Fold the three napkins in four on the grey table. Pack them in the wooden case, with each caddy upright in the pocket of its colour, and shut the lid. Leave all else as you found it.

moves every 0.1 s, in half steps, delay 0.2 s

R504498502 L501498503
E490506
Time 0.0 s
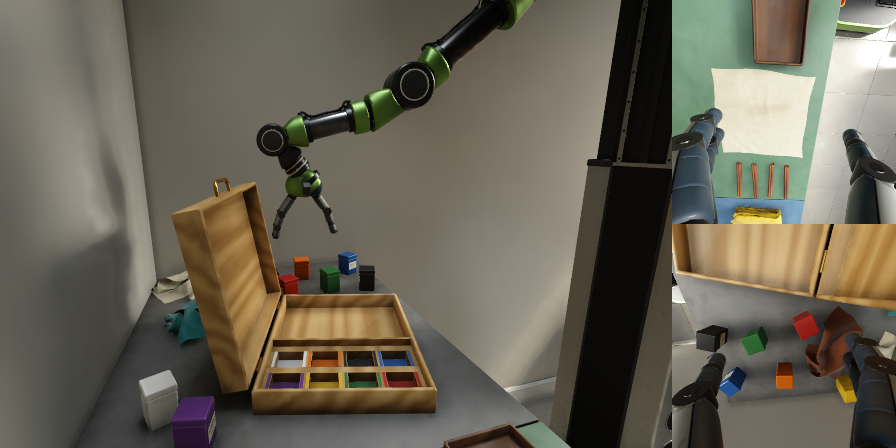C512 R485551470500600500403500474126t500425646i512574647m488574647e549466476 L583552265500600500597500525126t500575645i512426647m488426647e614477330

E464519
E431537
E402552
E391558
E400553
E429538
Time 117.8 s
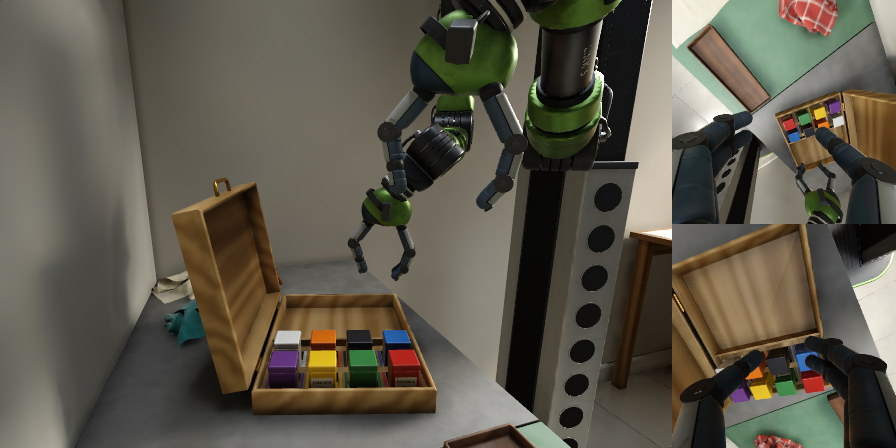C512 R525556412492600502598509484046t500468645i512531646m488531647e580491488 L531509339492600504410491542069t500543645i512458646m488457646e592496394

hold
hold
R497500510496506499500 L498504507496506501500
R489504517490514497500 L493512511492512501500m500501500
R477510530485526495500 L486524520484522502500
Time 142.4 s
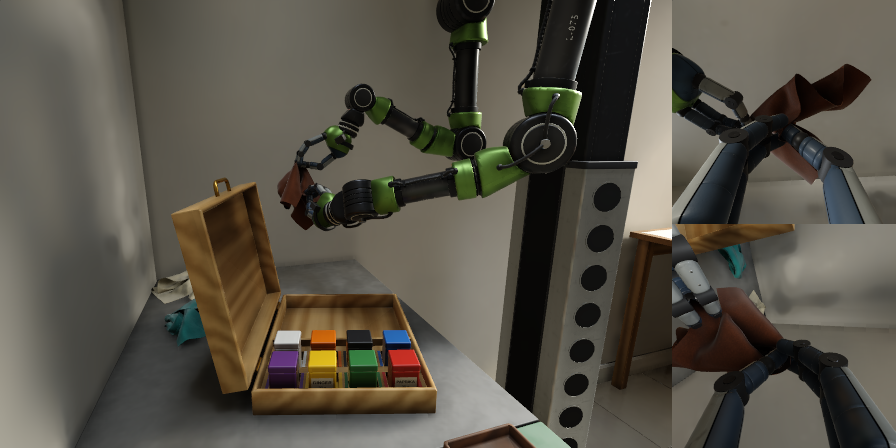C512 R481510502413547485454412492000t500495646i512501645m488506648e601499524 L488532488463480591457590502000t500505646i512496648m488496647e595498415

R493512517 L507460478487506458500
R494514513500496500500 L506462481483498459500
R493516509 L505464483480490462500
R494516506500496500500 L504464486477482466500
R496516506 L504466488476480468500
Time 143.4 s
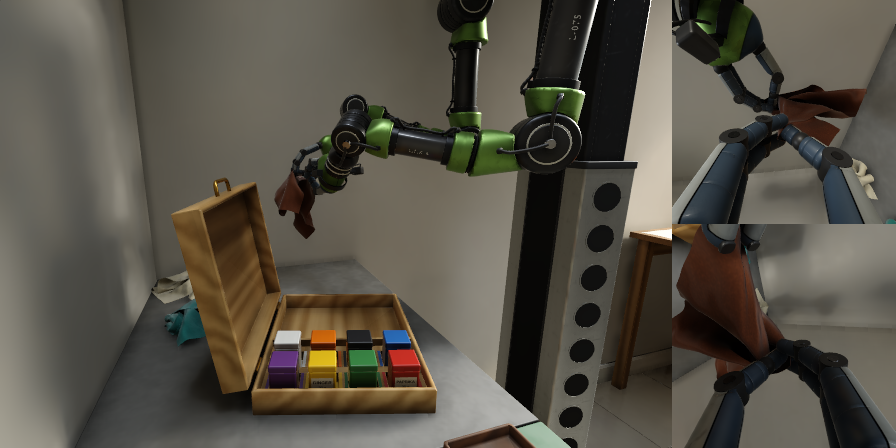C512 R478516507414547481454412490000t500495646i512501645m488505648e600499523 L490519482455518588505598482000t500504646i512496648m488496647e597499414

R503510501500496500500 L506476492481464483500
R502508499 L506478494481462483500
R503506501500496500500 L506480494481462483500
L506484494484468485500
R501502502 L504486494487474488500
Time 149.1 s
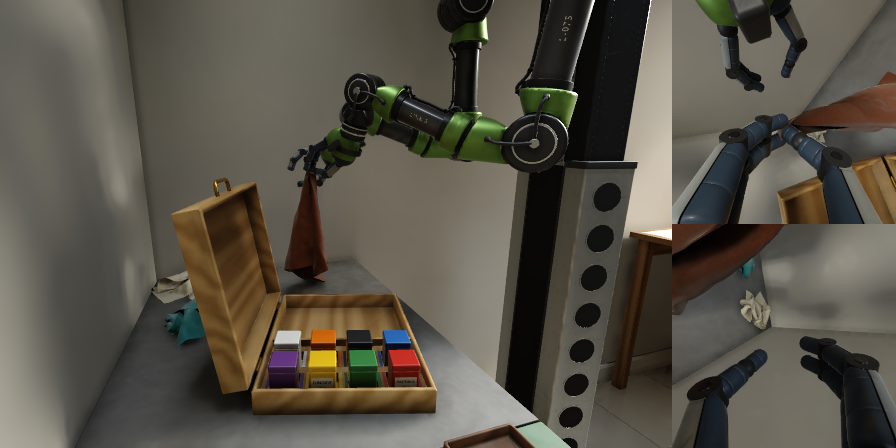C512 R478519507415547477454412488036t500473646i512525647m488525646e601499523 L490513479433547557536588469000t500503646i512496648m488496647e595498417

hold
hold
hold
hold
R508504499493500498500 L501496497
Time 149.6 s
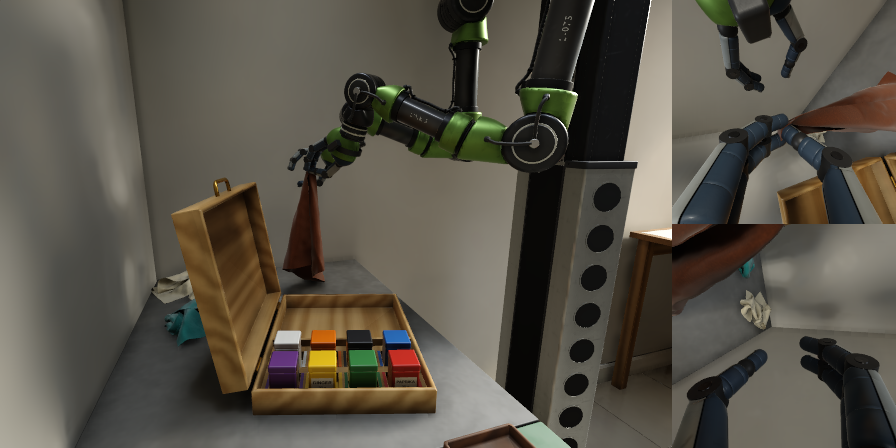C512 R478519507415547477454412488036t500473646i512525647m488525646e601499523 L490513479433547557536588469000t500503646i512496648m488496647e595498417

R516510497486502496500 L501494497500504500500
R526522491475504494500 L501490496501506502500
R533528486467506491500 L500486494503510501500
R538534480460506489500 L499484492503512501500
R539534480457506488500i500501500m500501500 L499482492501514502500
R537534478455506488500 L497482492501514502500
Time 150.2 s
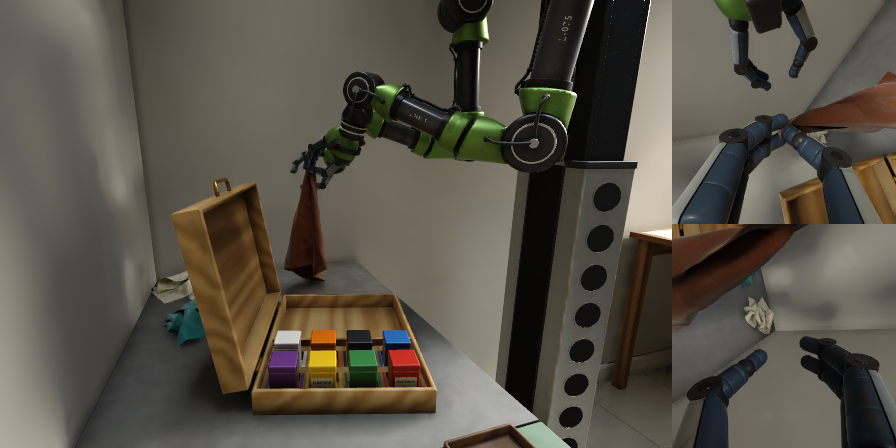C512 R480521506415547475453412496036t500473646i512525647m488525646e604498523 L490512479434547559535588469000t500503646i512496648m488496647e594498417

R537534478455506486500 L497482492501514502500
R535534479455508486500 L497482491501512502500
R537534478455506486500t500499500 L497482491500512500500
R537536478455506488500 L499482492500514500500
R535536479455506488500 L499482492500514500500
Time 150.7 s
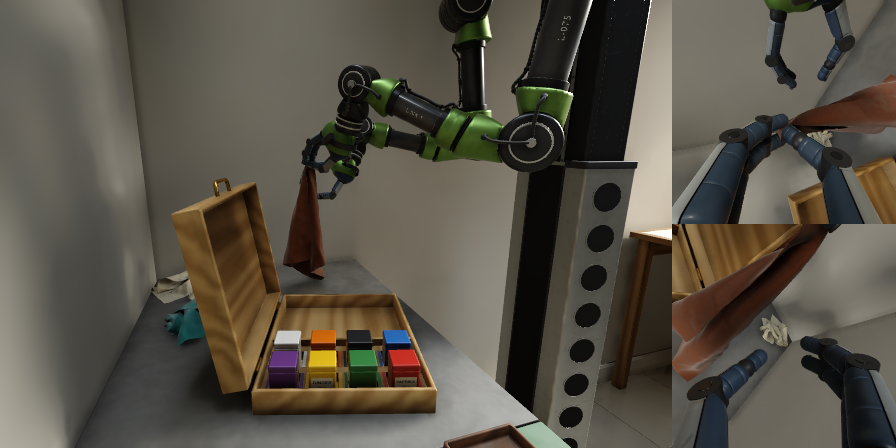C512 R487528502418545465446419523036t500473646i512526647m488526647e609498522 L489509478439546565531589467000t500503646i512496648m488496647e592498417

R535536479455506488500 L497482492503514501500
R535536479455508488500i500501500m500501500 L497484492503514501500
R535536479456508490500 L497484492501512502500
R537538478455508488500 L497484492501512502500
R537538478455506488500 L497484492500514500500
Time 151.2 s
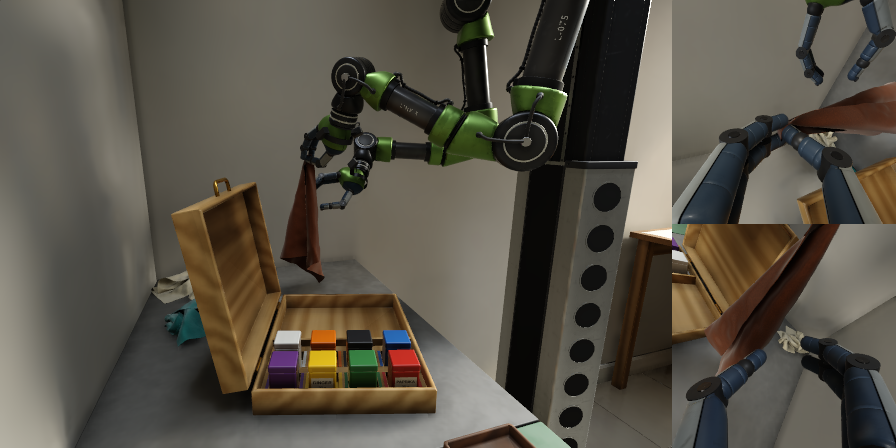C512 R494536497420539455441436550037t500472646i512526647m488526647e614497520 L488506476446545571528589464000t500503646i512496648m488496647e589498417

R536538476455506488500 L497482491500514500500
R536538476455506488500 L497482491502514499500
R536538475455506488500 L497482491501514502500
R537538474455506488500 L499484492501514502500
R538538476455506486500t500499500i500501500m500501500 L499482492501514502500
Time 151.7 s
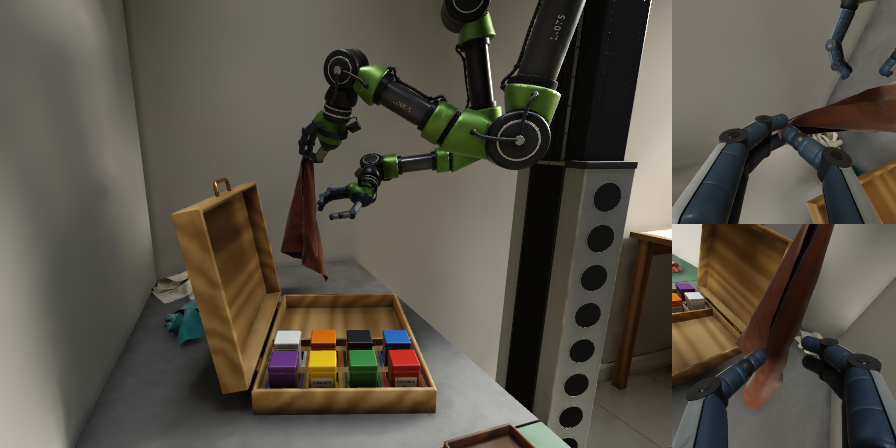C512 R500543492420531449440459569038t500472646i512527647m488527647e616496519 L487503475452545575524589462000t500503646i512496648m488496647e586497418

R539536478457508486500 L497482492502512499500
R538534480459508485500 L497482492502512499500
R532530482464506487500 L497486492502512499500
R527524486471504491500 L498488494501510502500
R518514491481504494500 L501492496
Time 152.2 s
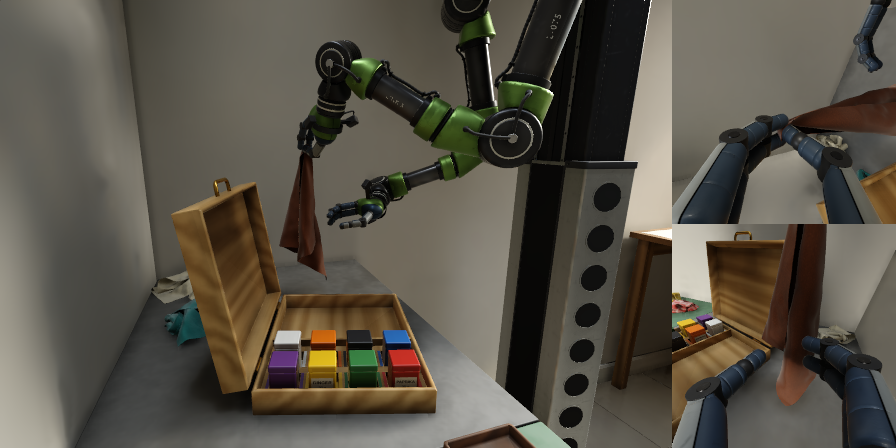C512 R507551488420522445441486580040t500471646i512528647m488528647e617496518 L487500474459544580521590461000t500503646i512496647m488496647e582496418

hold
hold
hold
hold
hold
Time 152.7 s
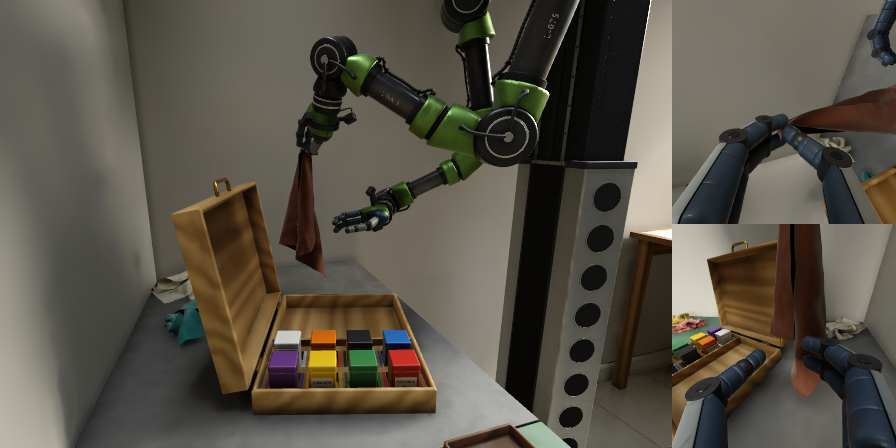C512 R510554486419518444443500582040t500471646i512528647m488528647e616496519 L486498473462543582518590461000t500503646i512496647m488496647e580496418

R501506496
R501514491t500499500i500501500m500501500
R499524485
R497532480
R494538477500498500500i500501500m500501500
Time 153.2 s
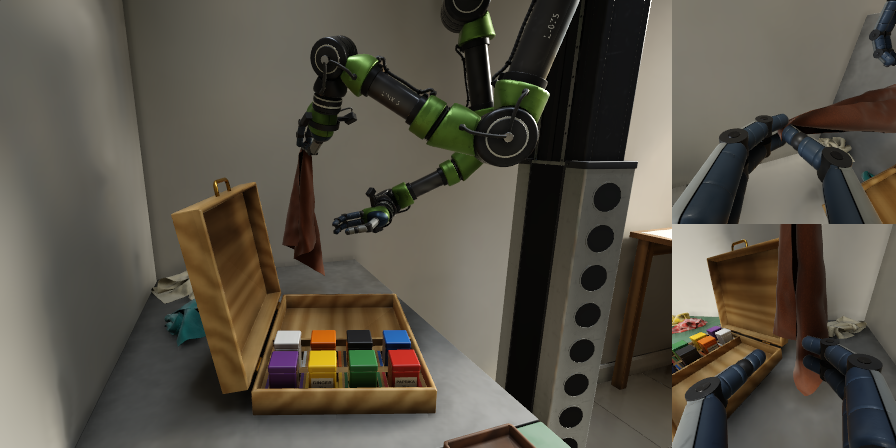C512 R510555485419518444443500582040t500471646i512528647m488528647e616496519 L486498473462543582518590461000t500503646i512496647m488496647e580496418

R491540474t500499500i500501500m500501500
R488540472
R484536472t500498500i500502500m500501500
R481534471i500501500m500501500
R478530469
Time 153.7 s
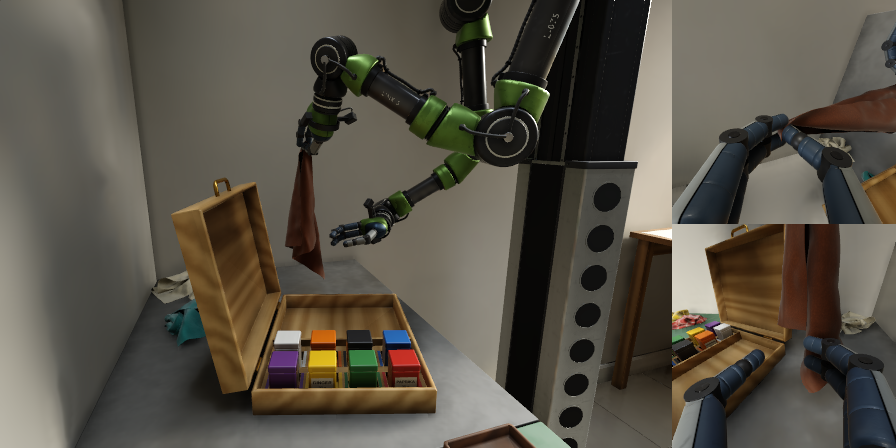C512 R508562481419517444443500582043t500470646i512529647m488529647e610498521 L486498473462543582518590461000t500503646i512496647m488496647e580496418

R474526469
R471522468
R466518470
R464514470
R460508476
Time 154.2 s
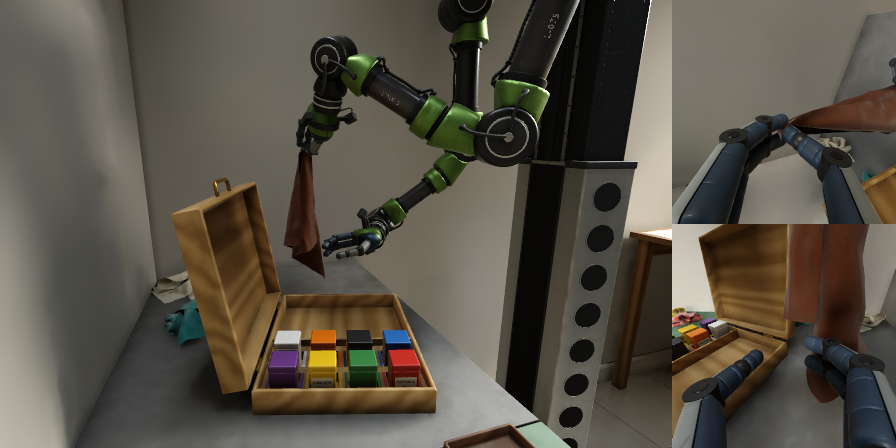C512 R504568475419517444443500582045t500468646i512530647m488530647e602499523 L486498473462543582518590461000t500503646i512496647m488496647e580496418

R457504481
R454502491
R455500499
R458498513
R464498524
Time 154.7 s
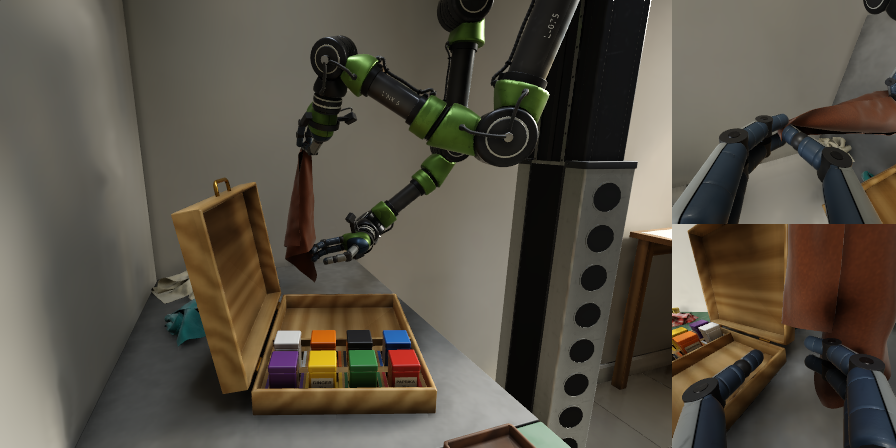C512 R495570471419518444443500582045t500468646i512530647m488530647e591499522 L486498473462543582518590461000t500503646i512496647m488496647e580496418

R474498528
R482498528
R492500518
hold
hold
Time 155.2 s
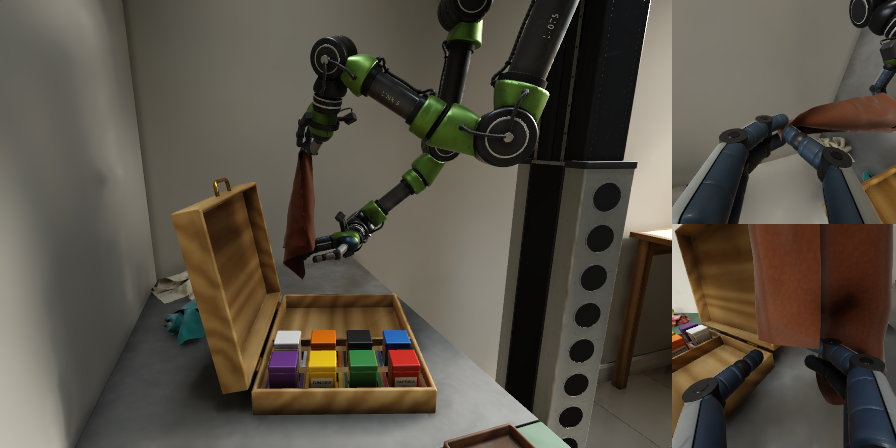C512 R488570475419518443443500582045t500468646i512530647m488530647e584498522 L486498473462543582518590461000t500503646i512496647m488496647e580496418

hold
hold
hold
hold
hold
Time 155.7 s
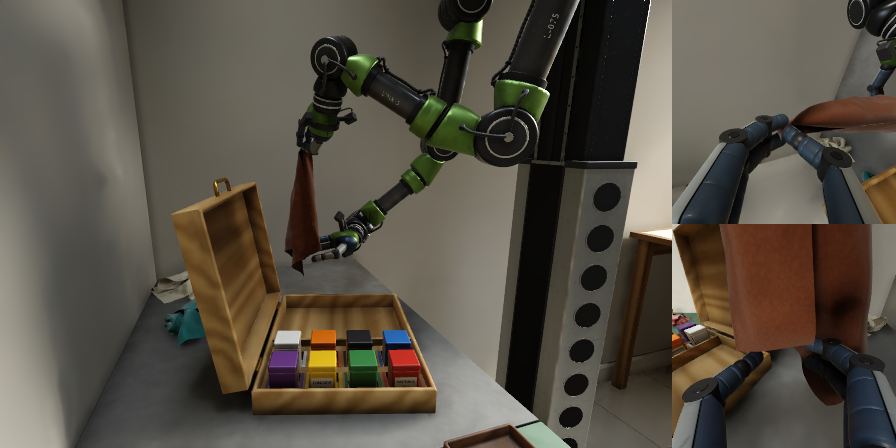C512 R488570476419518444443500582045t500468646i512530647m488530647e583498522 L486498473462543582518590461000t500503646i512496647m488496647e580496418

hold
hold
hold
hold
hold
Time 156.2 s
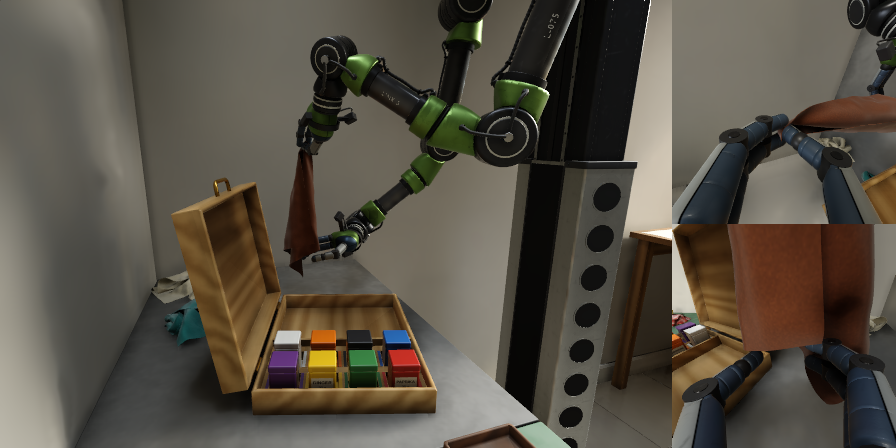C512 R488570476419518444443500582045t500468646i512530647m488530647e583498522 L486498473462543582518590461000t500503646i512496647m488496647e580496418

hold
hold
hold
hold
hold
